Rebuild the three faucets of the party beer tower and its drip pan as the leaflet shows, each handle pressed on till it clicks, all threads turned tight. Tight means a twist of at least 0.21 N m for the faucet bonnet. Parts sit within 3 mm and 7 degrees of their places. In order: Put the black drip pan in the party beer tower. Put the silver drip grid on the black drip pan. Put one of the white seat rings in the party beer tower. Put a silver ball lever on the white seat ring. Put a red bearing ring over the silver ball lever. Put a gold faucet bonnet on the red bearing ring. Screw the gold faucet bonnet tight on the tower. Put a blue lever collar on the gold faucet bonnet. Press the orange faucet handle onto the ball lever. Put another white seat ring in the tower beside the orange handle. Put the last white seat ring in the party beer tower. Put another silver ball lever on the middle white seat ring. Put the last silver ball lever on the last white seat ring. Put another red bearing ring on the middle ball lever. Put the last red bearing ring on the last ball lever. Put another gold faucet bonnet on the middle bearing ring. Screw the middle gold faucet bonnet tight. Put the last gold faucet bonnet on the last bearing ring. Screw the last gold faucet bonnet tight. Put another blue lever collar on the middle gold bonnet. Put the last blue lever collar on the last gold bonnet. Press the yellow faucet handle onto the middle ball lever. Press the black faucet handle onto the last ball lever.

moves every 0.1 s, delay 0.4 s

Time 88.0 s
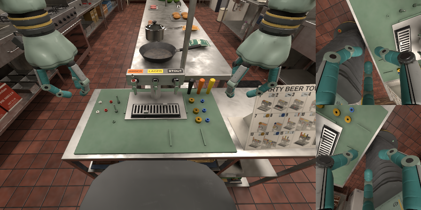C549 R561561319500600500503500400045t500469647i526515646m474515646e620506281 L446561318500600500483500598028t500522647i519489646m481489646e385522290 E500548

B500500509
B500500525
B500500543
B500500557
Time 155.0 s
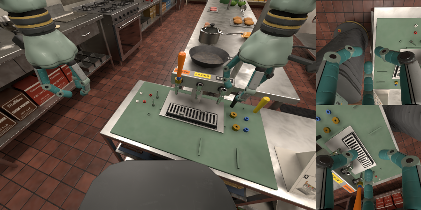C549 R561562318500600500401500483045t500469646i526516646m474515646e622512285 L447561318500600500483500598028t500522647i519489646m481489646e386521290 E500548

B500500429
B500500424
B500500421
B500500420
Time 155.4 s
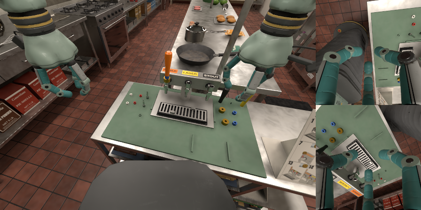C549 R561562318500600500401500483045t500469646i526516646m474515646e623512285 L447561318500600500483500598028t500522647i519489646m481489646e386521290 E500548

B500500421
B500500425
B500500431
B500500440
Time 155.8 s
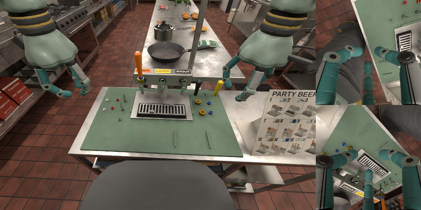C549 R561562318500600500401500483045t500469646i526516646m474515646e622512285 L447561318500600500483500598028t500522647i519489646m481489646e385521290 E500548

B500500450
B500500462
B500500475
hold
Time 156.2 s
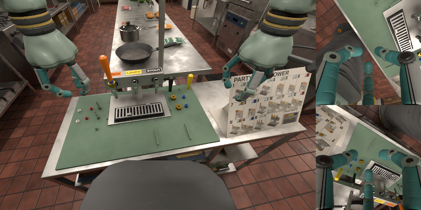C549 R561562318500600500401500483045t500469646i526516646m474515646e622512285 L447561318500600500483500598028t500522647i519489646m481489646e385521290 E500548

hold
hold
L493506500 B500500500
L486513502
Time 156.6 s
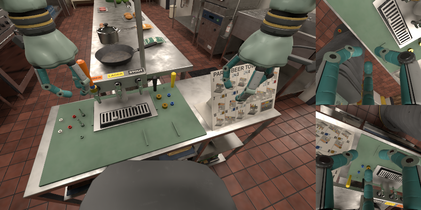C549 R561562318500600500401500483045t500469646i526516646m474515646e622512285 L447561318500600500483500598028t500522647i519489646m481489646e385521290 E500548

L473526505
L462536507
L454543509
L452545509
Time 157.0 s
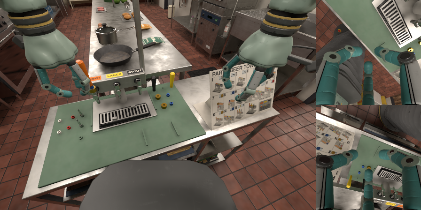C549 R561562318500600500401500483045t500469646i526516646m474515646e622512285 L447561318500600500483500598028t500522647i519489646m481489646e385522290 E500548

L452545509
L453545508
L453544508
L453544508500501501500
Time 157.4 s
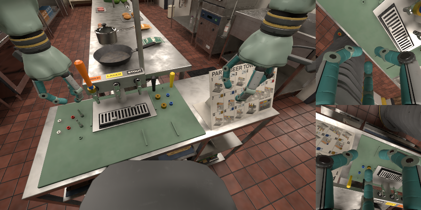C549 R561562318500600500401500483045t500469646i526516646m474515646e622512285 L435573321500600500483500598028t500522647i519489646m481489646e377530284 E500548

L453545509501505501500
L453545509501512500500
L453546508501524500500
L454546508500534500500
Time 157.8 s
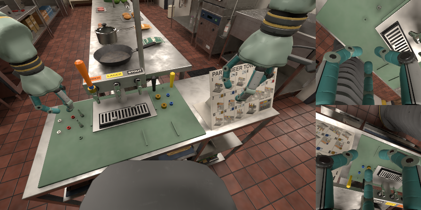C549 R561562318500600500401500483045t500469646i526516646m474515646e622512285 L419589324500600499483501599028t500522647i519489646m481489646e370540275 E500548

L455547507501541501500
L457547507501542501500
L462547506501531500500
L468544505501518500500
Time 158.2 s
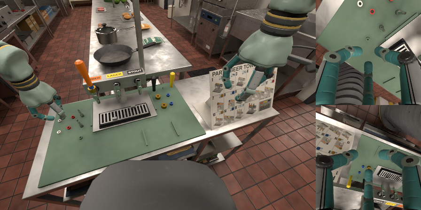C549 R561562318500600500401500483045t500469646i526516646m474515646e622512285 L403605328500600499495501600028t500522647i519489646m481489646e365547268 E500548

L480536503
L490525501
L499513500
hold
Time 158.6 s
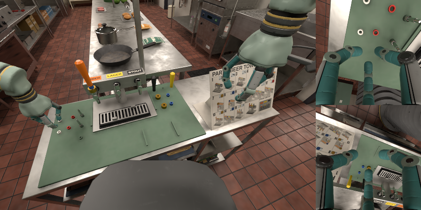C549 R561562318500600500401500483045t500469646i526516646m474515646e623512285 L388621331500600500540500592028t500522647i519489646m481489646e364552265 E500548

hold
L501498499
hold
hold
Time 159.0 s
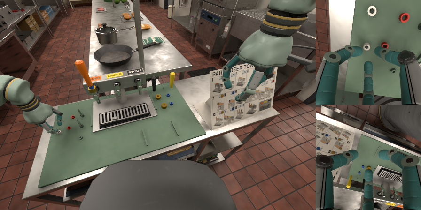C549 R561562318500600500401500483045t500469646i526516646m474515646e623512285 L382632332500600500546500589028t500522647i519489646m481489646e364556265 E500548

hold
L501498499
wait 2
L499503498
L497509497
L497517496
L498521497
L500518498e503504509
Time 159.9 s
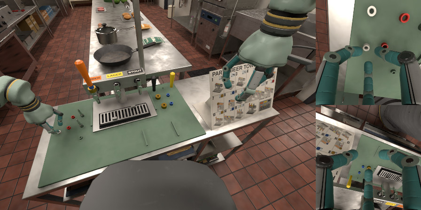C549 R561562318500600500401500483045t500469646i526516646m474515646e622512285 L382633332500600500545500589028t500522647i519489646m481489646e364556265 E500548

L501513499
hold
L501501499500500500500
L501499499
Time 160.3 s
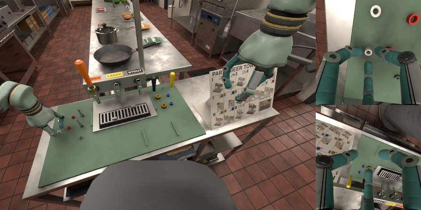C549 R561561318500600500401500483045t500469646i526516646m474515646e623512285 L381639331500600500545500589028t500522647i519489646m481489646e364557266 E500548

hold
hold
L501499499500499500500t500495500i496502500m503502500
L501499499500498500500
L501499499500497500500t500495500
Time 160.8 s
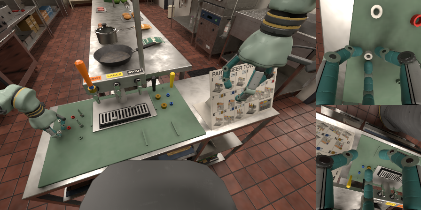C549 R561562318500600500401500483045t500469646i526516646m474515646e622512285 L381641331500600500545500589028t500522647i519489646m481489646e364558267 E500548

Lt500495500i496502500m503502500
L500499498500497500500i497502500m503502500
L500500498500497501500m503502500
L500500498500497501500t500497499i497502499m502501499
L500498498500497500500t500493497i493504497m506503497
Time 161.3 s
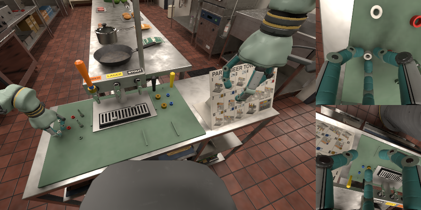C549 R561562318500600500401500483045t500469646i526516646m474515646e622512285 L381641331500600500544500590021t500518647i516491646m484491646e364558267 E500548

L500490498t500492496i492505495m508504496
L502478499500499500500t500493497i493504496
L512461498
L523449496500501500500
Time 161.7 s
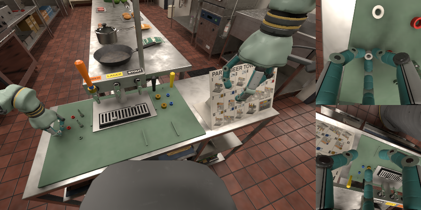C549 R561562318500600500401500483045t500469646i526516646m474515646e622512285 L381641331500600500541500591015t500516647i513493646m486492646e364558267 E500548

L535443495
L542443495499501500500
L546445496
L548447498499502500500
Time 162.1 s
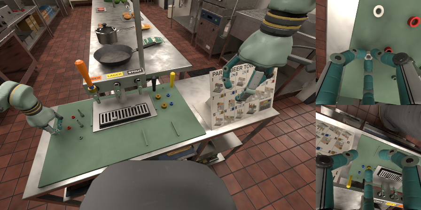C549 R561562318500600500401500483045t500469646i526516646m474515646e623512285 L382636331500600500539500592011t500513646i511493645m488493645e364556265 E500548

L550449501
L551450503500500500500e516474530
L552452506500497500500e520472534
L553453509500493500500e524472537
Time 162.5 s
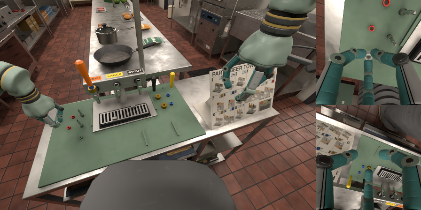C549 R561562318500600500401500483045t500469646i526516646m474515646e622512285 L395617330500600500540500592011t500513646i511493645m488493645e364551266 E500548

L554455513500490500500e529474541
L554457517500488500500e533476543
L554461522499488500500
L553466528500489500500
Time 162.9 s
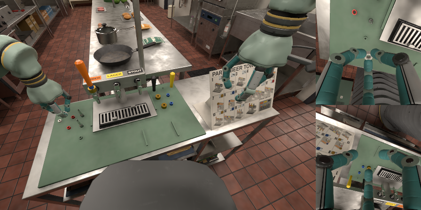C549 R561562318500600500401500483045t500469646i526516646m474515646e622512285 L412600331500600500540500592011t500513646i511493645m488493645e369543275 E500548

L552472535500491499500
L550479542500494499500
L545490549
L539502553
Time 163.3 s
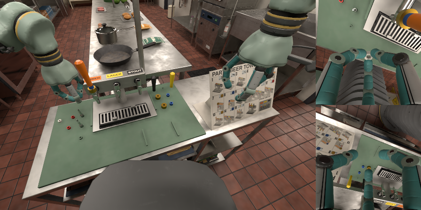C549 R561562318500600500401500483045t500469646i526516646m474515646e622512285 L430585336499600500528500596011t500513646i511493645m488493645e379534289 E500548

L529516550
L519525543501501500500
L509527528
L502523514
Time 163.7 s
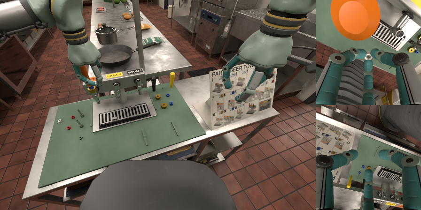C549 R561562318500600500401500483045t500469646i526516646m474515646e622512285 L447578350500600499520501598011t500513646i511493645m488493645e396528303 E500548

L499514503
hold
L499500498501500500500
hold
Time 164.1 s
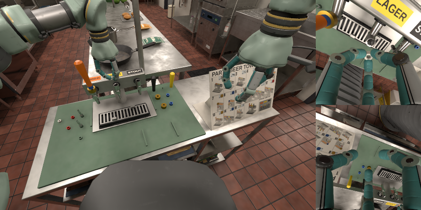C549 R561562318500600500401500483045t500469646i526516646m474515646e622512284 L456585366500600499521501598011t500513646i511493645m488493645e409531313 E500548

L500499499
hold
hold
hold
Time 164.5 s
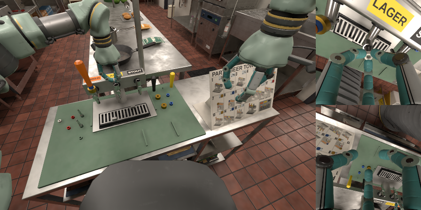C549 R561562318500600500401500483045t500469646i526516646m474515646e622512284 L456588367500600500521500598011t500513646i511493645m488493645e409534314 E500548

L499500498
hold
Li493503497
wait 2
L499501499
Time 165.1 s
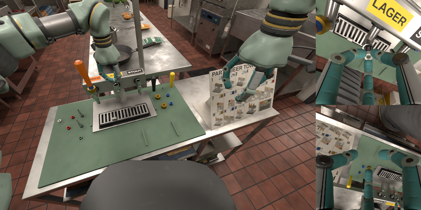C549 R561562318500600500401500483045t500469646i526516646m474515646e622512284 L456588367500600500521500598011t500513646i511493645m488493645e409534314 E500548

L499503499
L499507499
L499509499
L499510499
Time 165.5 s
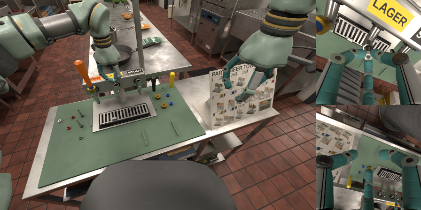C549 R561562318500600500401500483045t500469646i526516646m474515646e622512284 L455589367500600500521500598011t500513646i511493646m488493645e409534314 E500548

L499508499
L499506499
L500504498
hold
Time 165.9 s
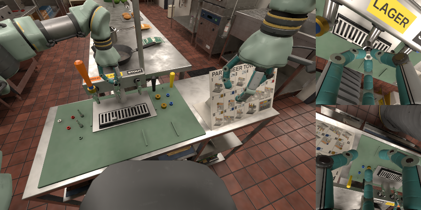C549 R561562318500600500401500483045t500469646i526516646m474515646e622512284 L455591367500600500521500598011t500513646i511493646m488493645e409535314 E500548

hold
hold
Lt500496499i495502498m506503498
Lt500499499i498501499m502501499
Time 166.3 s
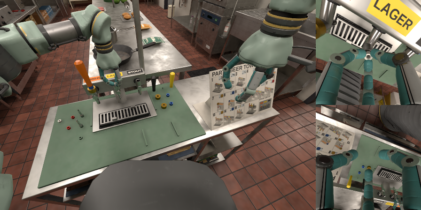C549 R561562318500600500401500483045t500469646i526516646m474515646e622512284 L455594367500600500521500598011t500513646i511493646m487493645e408537314 E500548

Lt500501500i501500500m499500500
Lt500502499i502499500m498499499
Lt500503500i503498501m497498500
Lt500503500i504498501m497498500
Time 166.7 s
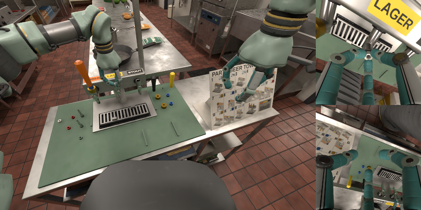C549 R561562318500600500401500483045t500469646i526516646m474515646e622512285 L455594367500600500521500598011t500513646i511493646m487493645e408537314 E500548

L499500499i504497501
Li505497501m500499500
Lt500502500m501500500
Lm500500501
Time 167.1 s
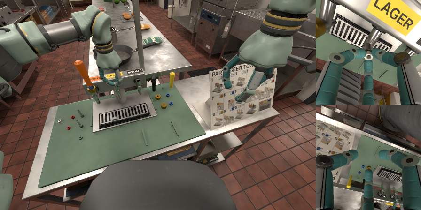C549 R561562318500600500401500483045t500469646i526516646m474515646e622512284 L455594367500600500521500598015t500516646i512493645m486492645e408537314 E500548

Lt500502500m499500501
hold
Lm499500500
hold
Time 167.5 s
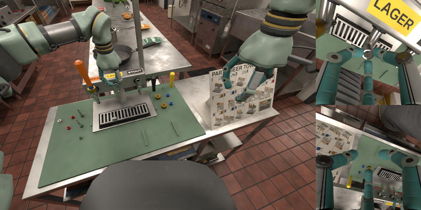C549 R561562318500600500401500483045t500469646i526516646m474515646e622512284 L455594367500600500521500598021t500518646i516490646m484490646e408537314 E500548

L500497499t500502500i502499500m498499500
L500490498
L499480495
L496468483i501500501
L492460469
L484463455
L476473447
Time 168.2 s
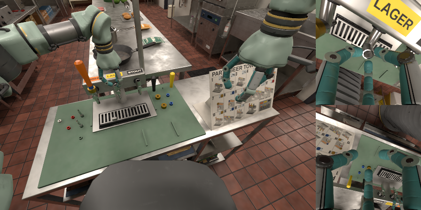C549 R561562318500600500401500483045t500469646i526516646m474515646e622512284 L455593367500600500521500598026t500521646i518489646m482490646e408537314 E500548

L466487446500501500500
L459497449499504500500
L452508457499514500500
L448516465499523500500
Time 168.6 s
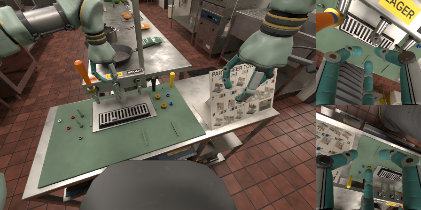C549 R561562318500600500401500483045t500469646i526516646m474515646e622512284 L453582359500600500521500598028t500522646i519489647m481489646e403530309 E500548

L445523475499522500500
L444527482499515500500
L444530490
L444533496
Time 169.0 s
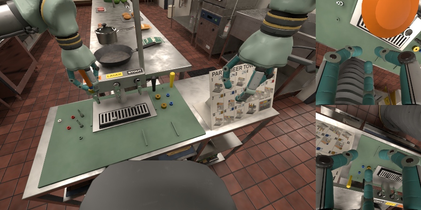C549 R561562318500600500401500483045t500469646i526516646m474515646e622512285 L440580342500600501526499597027t500522646i519489647m481489646e387530296 E500548

L445535501
L446536505
L448537509
L449537512
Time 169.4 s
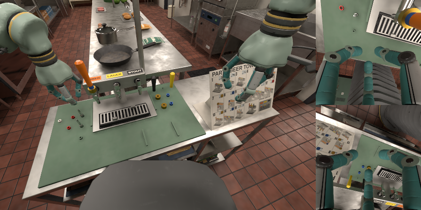C549 R561562318500600500401500483045t500469646i526516646m474515646e622512285 L421589335500600500545500589027t500522646i519489647m481489646e374536283 E500548

L450538515
L451538517
L453539519
L456540520
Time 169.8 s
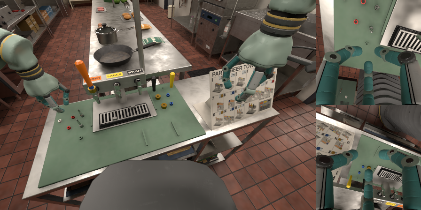C549 R561562318500600500401500483045t500469646i526516646m474515646e623512285 L402601337500600499545500589027t500522646i519489647m481489646e369543275 E500548

L461541519
L468540517
L480533511
L490523505
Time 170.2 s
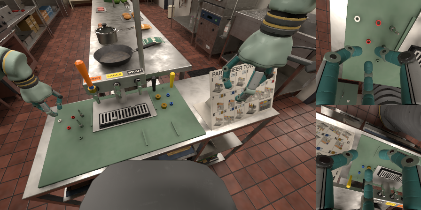C549 R561562318500600500401500483045t500469646i526516646m474515646e623512285 L385615343500600499545501589028t500522646i519489647m481489646e368549275 E500548

L498512501
hold
hold
hold
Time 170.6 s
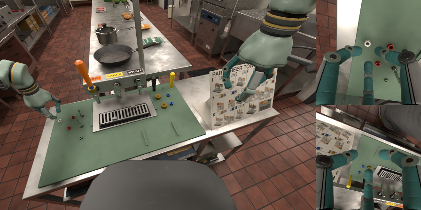C549 R561562318500600500401500483045t500469646i526516646m474515646e623512285 L373629349500600499545501589028t500522646i519489647m481489646e371555280 E500548

hold
hold
hold
L502497499
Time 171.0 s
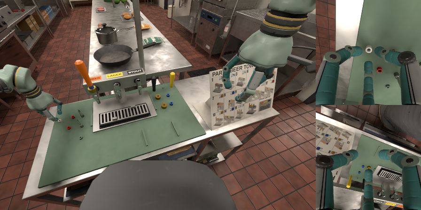C549 R561562318500600500401500483045t500469646i526516646m474515646e623512285 L372633349500600499545500589028t500522646i519489647m481489646e371556281 E500548

hold
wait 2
L502501498
L503505496
L503511495
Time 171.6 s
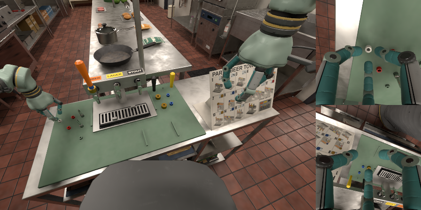C549 R561562318500600500401500483045t500469646i526516646m474515646e623512285 L373633349500600500545500589028t500522646i519489647m481489646e371556281 E500548

L503515495501500500500
L502517497
L501516497
L501511499
L501507499
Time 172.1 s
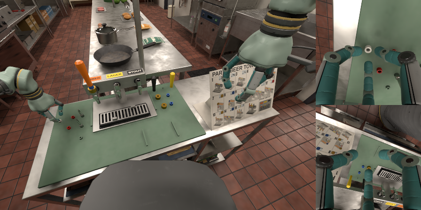C549 R561562318500600500401500483045t500469646i526516646m474515646e623512285 L373635348500600499545500589028t500522646i519489647m481489646e371557280 E500548

hold
hold
hold
L501499498500499500500t500495500i495503500m504502500
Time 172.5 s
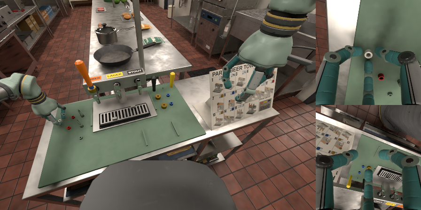C549 R561562318500600500401500483045t500469646i526516646m474515646e623512285 L373641348500600500545500589028t500522646i519489647m481489646e371560280 E500548

L501499499500498500500
L501499499500497500500m504502500
L502500499500497500500t500495500i494503499m504503500
L502500499500497500500t500497499i494503497m504502498
L502500498500497500500t500494497i490505495m508505496
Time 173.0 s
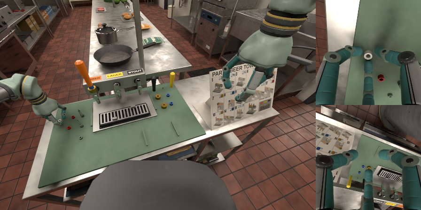C549 R561562318500600500401500483045t500469646i526516646m474515646e623512285 L373641348500600500545500589027t500521646i519489647m482490646e371560281 E500548

L501499499500497500500t500494497i490505495m508505496
L501497499500497500500i492504497m507504497
L500489499i493504497
L502478498
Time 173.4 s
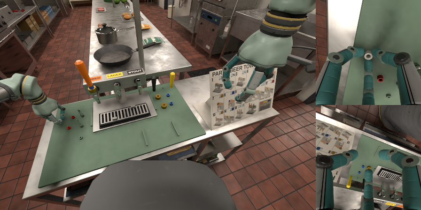C549 R561562318500600500401500483045t500469646i526516646m474515646e623512285 L373641348499600500542500591015t500515646i515492647m487492646e371560281 E500548

L508462493
L517449487500501500500
L527443482
L534444479
